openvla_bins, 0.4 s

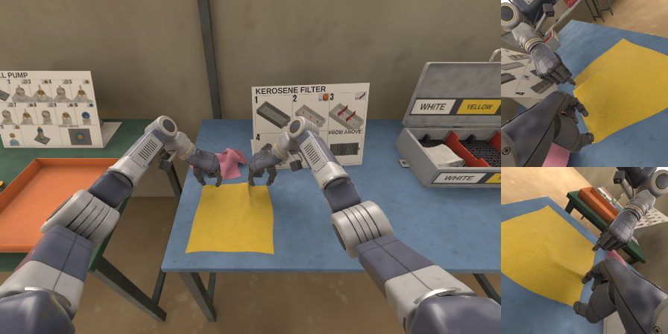R 35 54 766, 0 70 71, -100 0 0, 24, tips 14 20 124, 16 74 127, 6 44 72, -10 41 62, -22 39 56. L -139 55 766, 0 70 71, -100 0 0, 18, tips 12 -24 125, 19 -71 126, 6 -43 73, -10 -41 62, -22 -40 57. Base. Head 0 45. Camera 616, 0 -70 -71

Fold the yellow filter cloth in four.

125 126 130 128 128 128 69 128 129 128 128 126 127 128 128 128 128 128 130 127 128 130 130 126 130 128 128 128 67 128 128 128 126 128 128 128 128 128 128 128 130 128 128 130 128 128 128 128 128
